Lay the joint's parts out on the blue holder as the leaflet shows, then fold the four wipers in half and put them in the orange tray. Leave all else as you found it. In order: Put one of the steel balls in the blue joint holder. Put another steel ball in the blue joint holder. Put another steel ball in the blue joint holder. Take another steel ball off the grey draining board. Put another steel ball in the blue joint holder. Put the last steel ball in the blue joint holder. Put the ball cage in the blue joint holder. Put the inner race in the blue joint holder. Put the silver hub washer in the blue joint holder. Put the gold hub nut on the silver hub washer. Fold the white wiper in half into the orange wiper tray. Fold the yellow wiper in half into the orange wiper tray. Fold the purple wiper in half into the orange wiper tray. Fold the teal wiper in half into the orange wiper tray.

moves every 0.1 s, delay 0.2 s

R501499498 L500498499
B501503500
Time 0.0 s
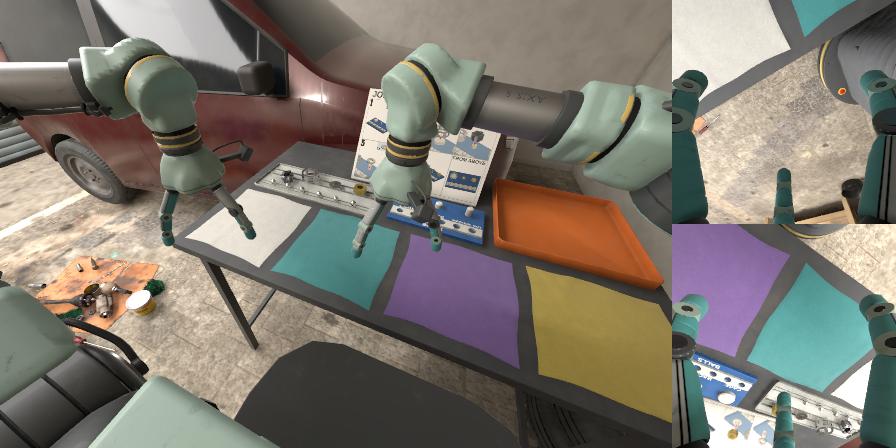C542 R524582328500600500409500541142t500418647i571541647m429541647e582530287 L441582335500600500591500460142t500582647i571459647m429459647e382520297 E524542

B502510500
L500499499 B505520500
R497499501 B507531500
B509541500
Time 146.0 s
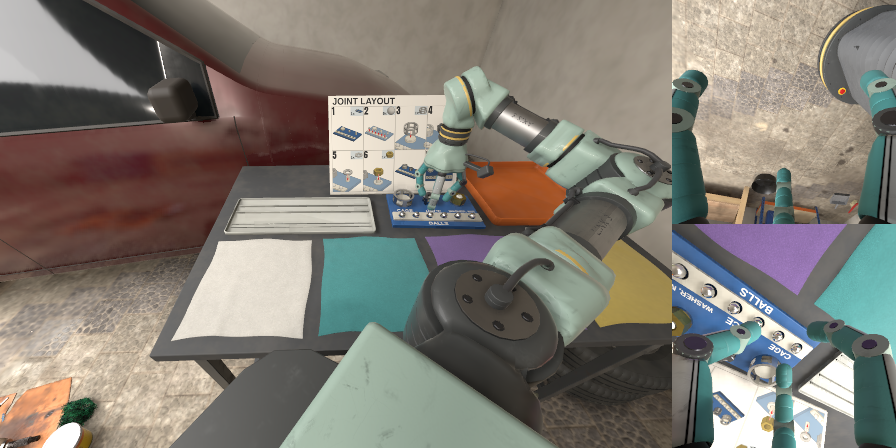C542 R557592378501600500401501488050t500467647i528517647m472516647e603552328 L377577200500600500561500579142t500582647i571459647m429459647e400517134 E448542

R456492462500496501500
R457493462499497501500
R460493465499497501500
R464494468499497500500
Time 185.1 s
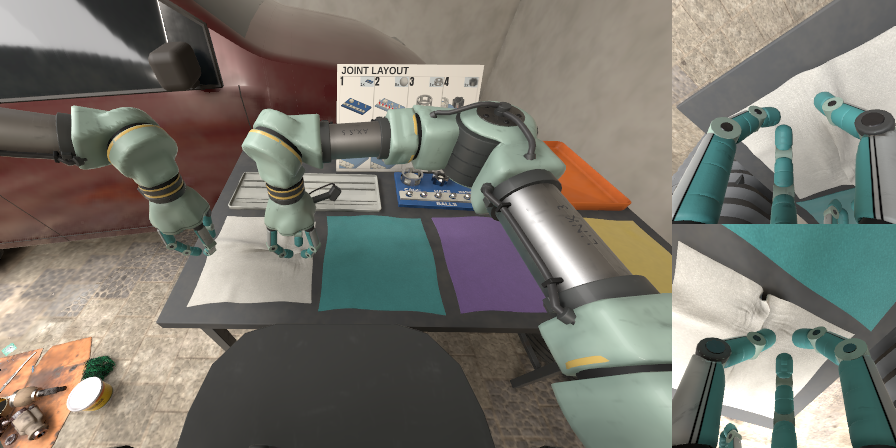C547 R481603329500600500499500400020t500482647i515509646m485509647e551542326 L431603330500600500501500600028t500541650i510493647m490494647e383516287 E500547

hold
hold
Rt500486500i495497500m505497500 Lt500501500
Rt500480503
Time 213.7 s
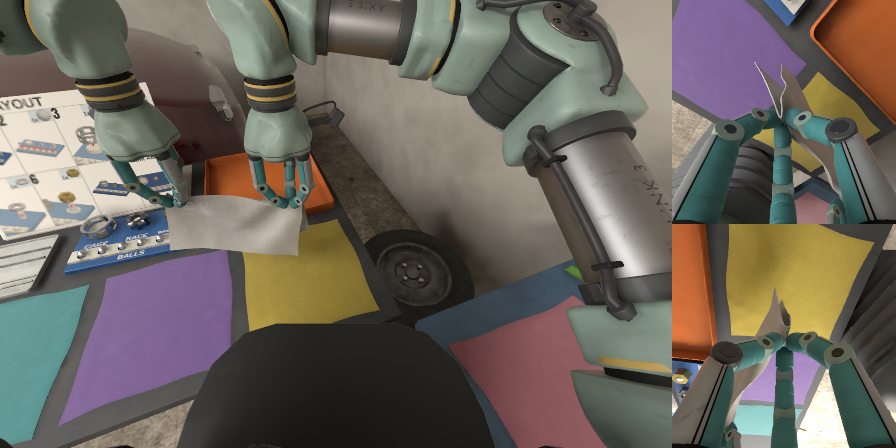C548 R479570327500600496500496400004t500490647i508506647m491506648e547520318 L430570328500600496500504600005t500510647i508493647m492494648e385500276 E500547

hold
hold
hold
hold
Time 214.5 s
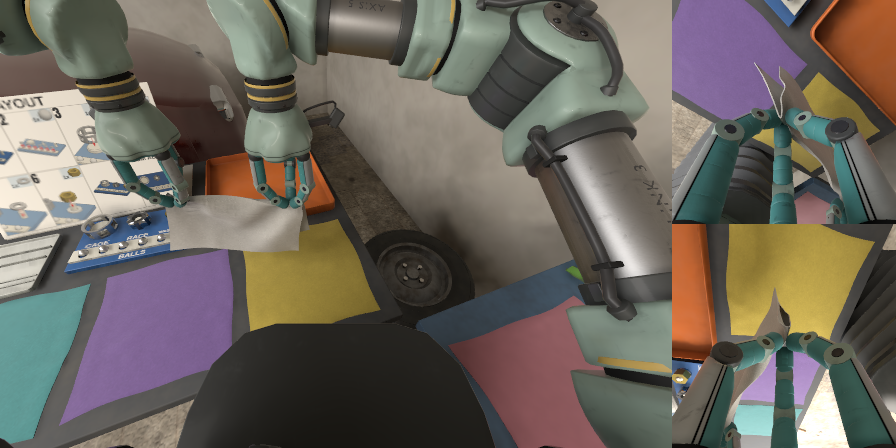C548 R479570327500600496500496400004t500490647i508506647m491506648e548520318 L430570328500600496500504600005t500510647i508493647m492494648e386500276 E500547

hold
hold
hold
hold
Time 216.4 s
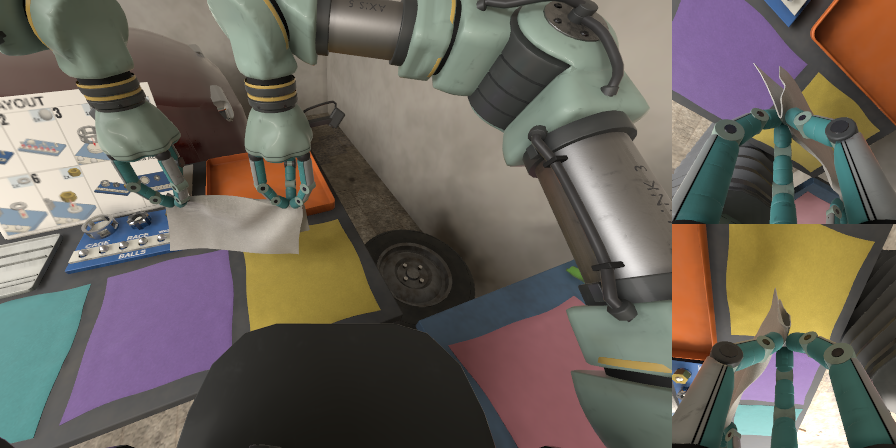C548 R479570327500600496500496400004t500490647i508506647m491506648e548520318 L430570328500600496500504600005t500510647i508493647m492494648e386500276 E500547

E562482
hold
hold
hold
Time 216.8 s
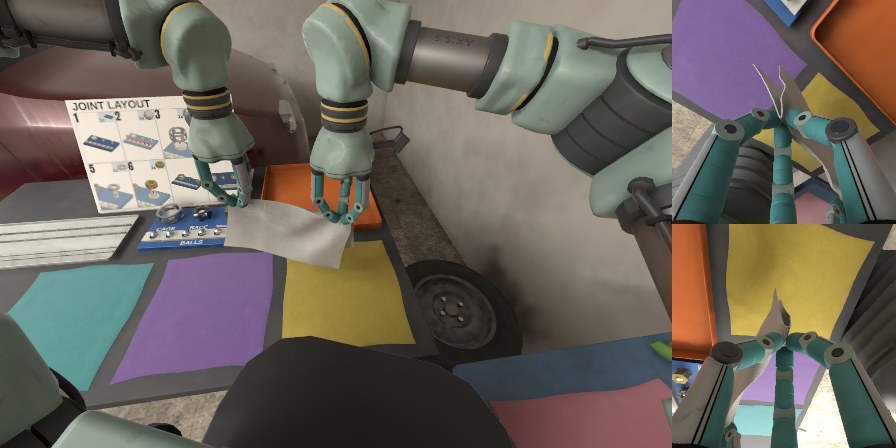C544 R501571332499600496478496403004t500490647i508506647m491506648e566521307 L454571343499600496523504597005t500510647i508493647m492494648e399501303 E514543

hold
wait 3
R501499501501500500500 L501499500501500500500
R501499504502499500500 L501499503502499500500
R502499508503499500500 L502499506503499500500
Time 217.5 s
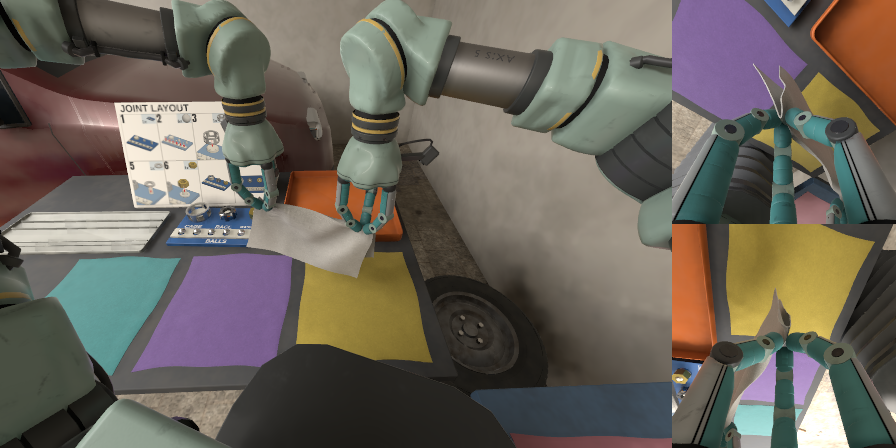C542 R513570329499600496468496405004t500490647i508506647m491506648e575521298 L467571345499600496533504594005t500510647i508493647m492494648e408501311 E518542

R503499512504498499500 L502498508503498500500
R504499516505498499500 L503498511504498499500
R505499520506497499500 L504499513505497499500
R506499524507496499500 L504499516507497499500
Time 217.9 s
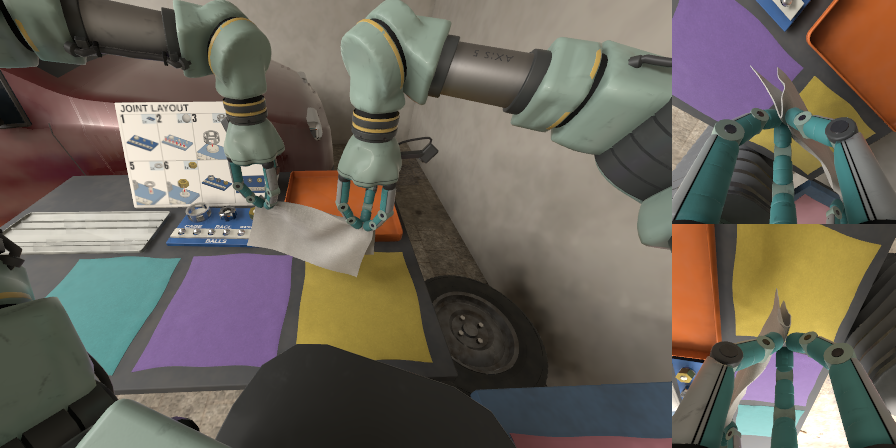C542 R513571332499600498469498405004t500490647i508506647m491506648e574520298 L467571347499600499532502595005t500510647i508493647m492494648e408501312 E518542

R506499527508496499500 L505499518508496499500
R507499530509496499500 L505499521509496499500
R507500531510496499500 L506499523509495499500
R507500533510495499500 L506499525510495499500
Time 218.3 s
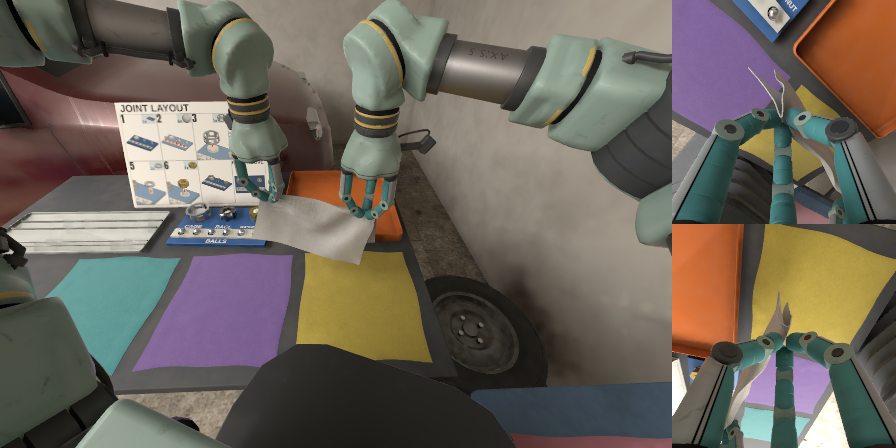C542 R515571340500600506473506404004t500490647i508506647m491506648e573520298 L468571353500600505528495596005t500510647i508493647m492494648e409501312 E518542

R507500532510495499500 L506499526510495498500
R507499532510495498500 L506499526511495498500e506506508
R508499533510495498500 L506499526511495498500
R507499533510495499500 L506499526511495499500
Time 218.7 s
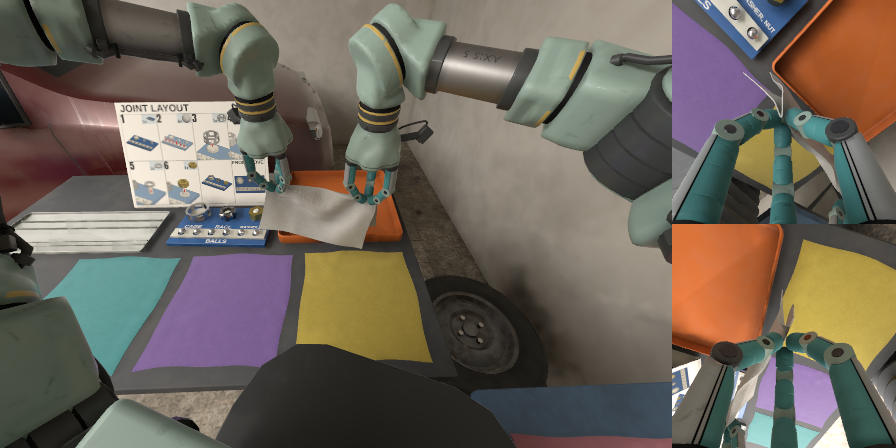C542 R517571351501599516478516404004t500490647i508506647m491506648e572520299 L470571362501599516523484596005t500510647i508494647m492494648e412501314 E518542

R508499533510496499500 L506499526511495499500
R507500532511496499500 L507499526511495499500
R507500532511496499500 L507499526511495498500
R507500532510495499500 L507499526510495498500
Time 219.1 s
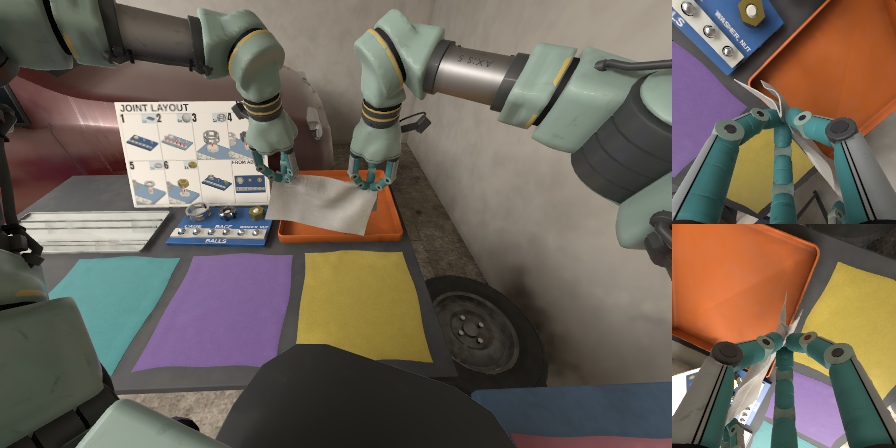C542 R519571363501596527483527405004t500490647i508506647m491506648e570522300 L472571371502596528517473595004t500510647i508494647m492494648e414502316 E518542

R507499533510495498500 L506500526510495498500
R508499533510495498500 L506500526510495499500
R508499533510495498500 L506500526511495499500e511507511
R508500532510495499500 L506499525511495499500e511508511
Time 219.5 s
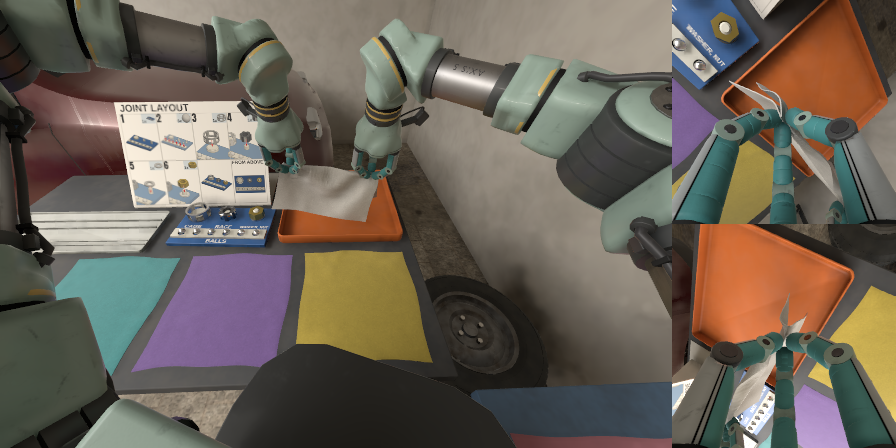C542 R521571375501593538489538408004t500490647i508506647m491506648e569525301 L474571381502592539511461592004t500510647i508494647m492494648e417503318 E518542

R507500532510495499500 L507499525510496498500
R507500532510496499500 L506499523509496498500
R507499531510496499500 L506499522509496499500
R506499528509496499500 L505499519508496499500
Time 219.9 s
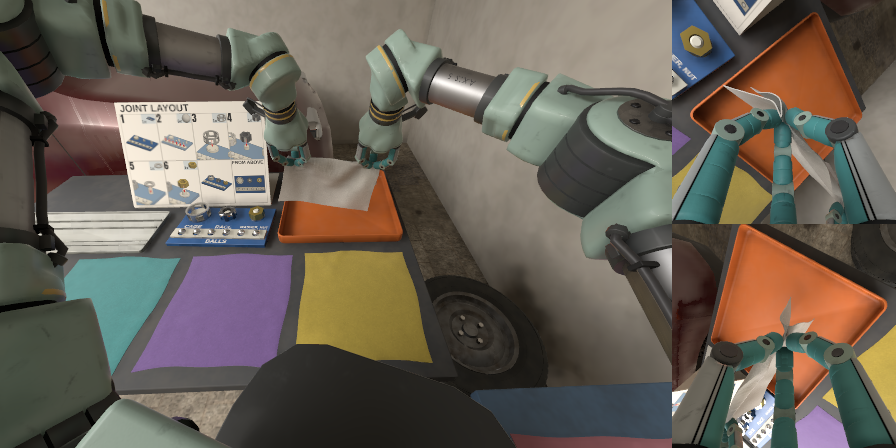C542 R524572387500588548495548412004t500490647i508506647m491506648e566528302 L476572390500587549505451587004t500510647i508494647m492494648e420505320 E518542

R506499524508496499500 L505499516507497499500
R505499520507497499500 L503499513506497499500
R505499516506498499500 L503499511505498499500
R503499512505498500500 L502499509504498500500
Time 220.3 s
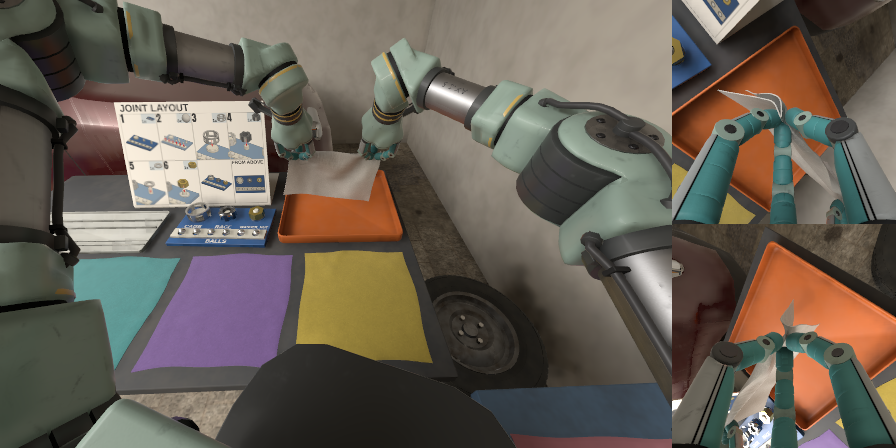C542 R526572397499583556500556417004t500490647i508506647m491506648e563532304 L478572397499582557500443582004t500510647i508494647m492494648e423506323 E518542

R503499508504499500500 L502498506503498500500
R502499504 L502498503
hold
L501498499501500500500
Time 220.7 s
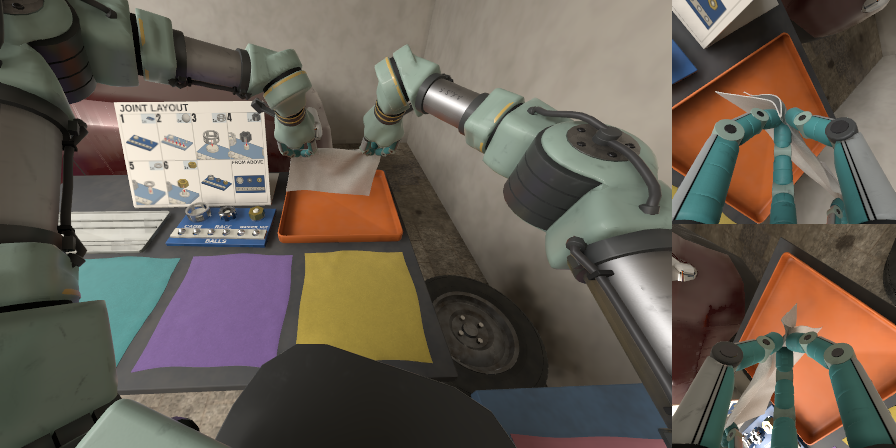C542 R527572403498579561502561421004t500490647i508506647m491506648e561534304 L478572401498579561498439579004t500510647i508494647m492494648e425506324 E518542

hold
hold
hold
hold
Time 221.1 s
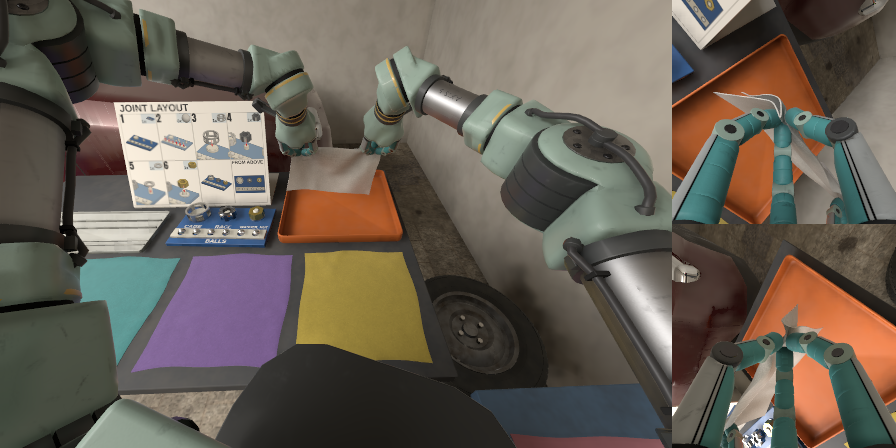C542 R527572403498579562502562421004t500490647i508506647m491506648e561534305 L479572402498579562498438579004t500510647i508494647m492494648e425506324 E518542

hold
R501498496 L501498498
hold
hold
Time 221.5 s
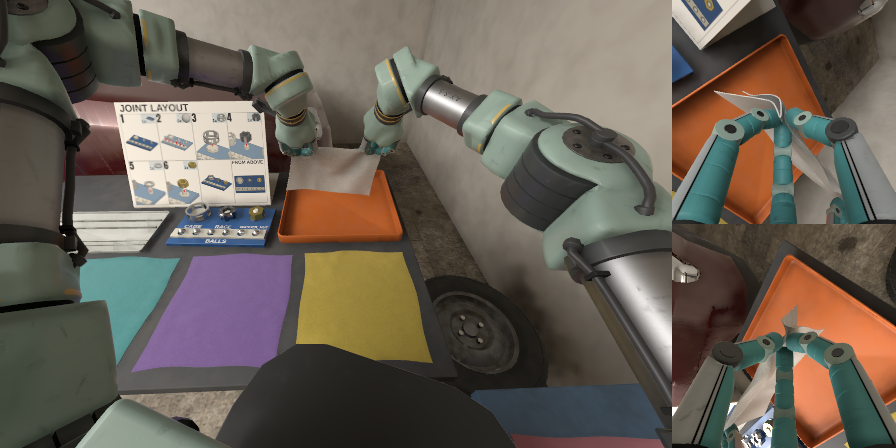C542 R527572403498579562502562421004t500490647i508506647m491506648e561534305 L479572402498579562498438579004t500510647i508494647m492494648e425506324 E518542

hold
hold
hold
hold
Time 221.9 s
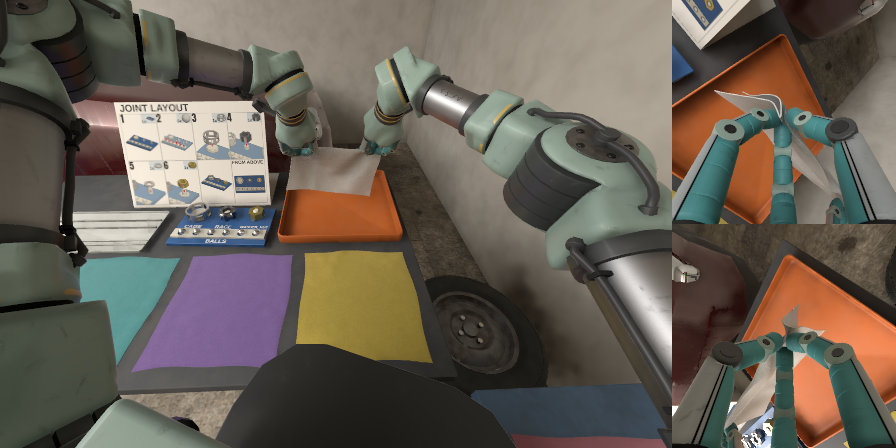C542 R527572403498579562502562421004t500490647i508506647m491506648e561534305 L479572402498579562498438579004t500510647i508494647m492494648e425506324 E518542

hold
hold
hold
hold
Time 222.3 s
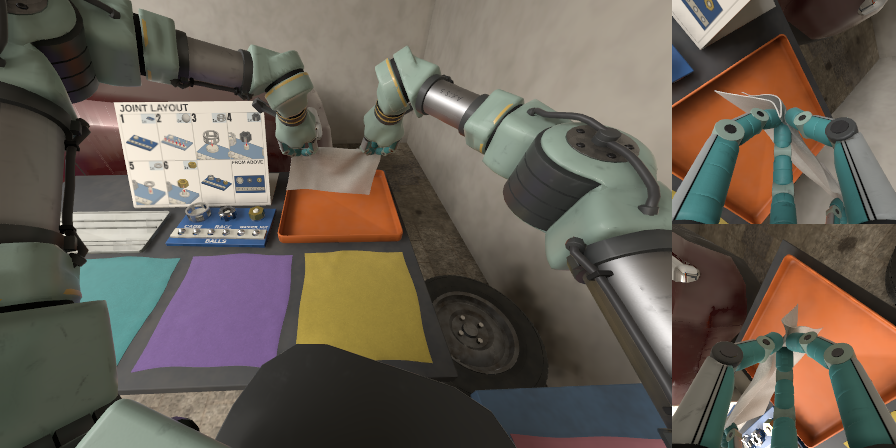C542 R527572403498579562502562421004t500490647i508506647m491506648e561534304 L479572402498579562498438579004t500510647i508494647m492494648e425506324 E518542

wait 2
R501499499 L500500499
R501500500501500500500 L501502501501500500500
R501501501502499500500 L501505503502500500500
R501502501503499500500 L501507505503500500500
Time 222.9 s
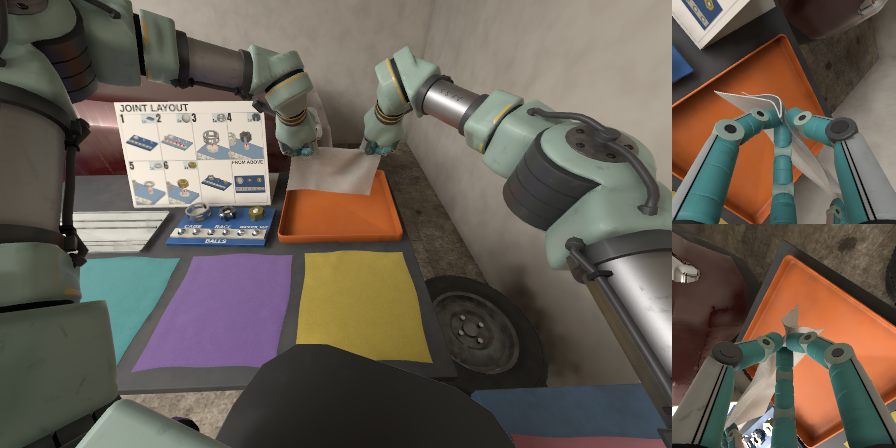C542 R527572403498579562502562421004t500490647i508506647m491506648e561534305 L479572402498579562498438579004t500510647i508494647m492494648e425506324 E518542

R501503502504500500500 L501509506504500500500
R501504503505500500500 L501510506505500500500
R500505504505500500500 L501511507505500500500
R500505505505500501500 L501511507505500500500
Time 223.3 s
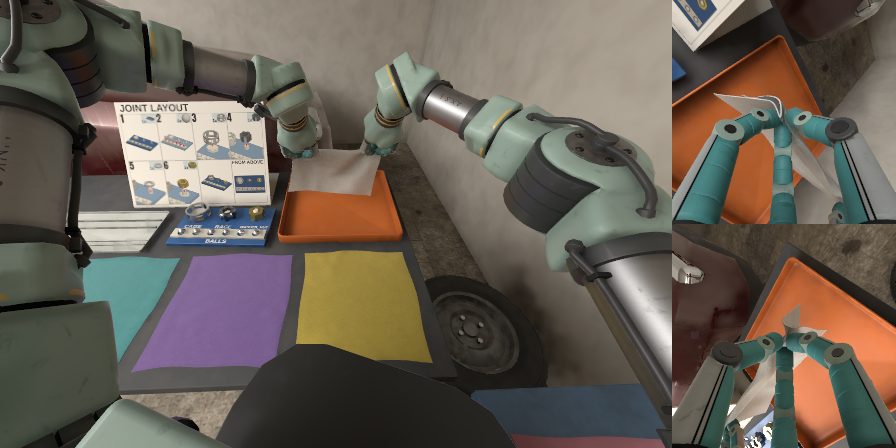C542 R527573404498577564502564423004t500490647i508506647m491506648e562535305 L479574404498577564498436577004t500510647i508494647m492494648e426508325 E518542

R500506505505500501500 L501512508505500500500
R500506506506500501500 L501512507505500501500
R501506506506500500500 L501511508506500501500
R501506506506500500500 L501511507505500500500
